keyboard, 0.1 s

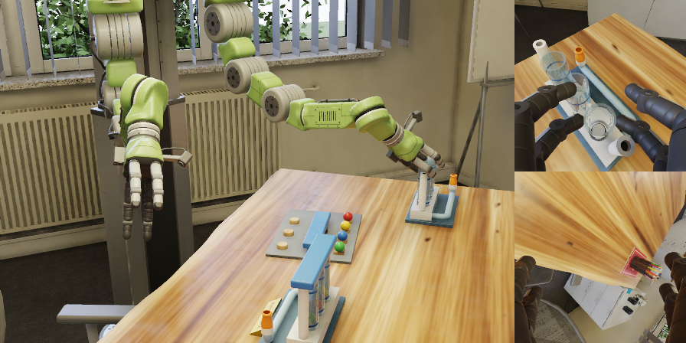R -213 416 973, 4 71 -71, 30 -68 -67, 126, tips 18 -74 147, 18 74 147, -18 74 147, -18 -74 147. L 430 510 1492, 68 65 35, 46 0 -89, 48, tips 18 32 146, 18 -32 147, -18 -24 144, -18 24 144. Base. Camera 652, -1 33 95, 100 3 0

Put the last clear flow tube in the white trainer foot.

L> r4 middle 0 -2 1 ring 0 2 1
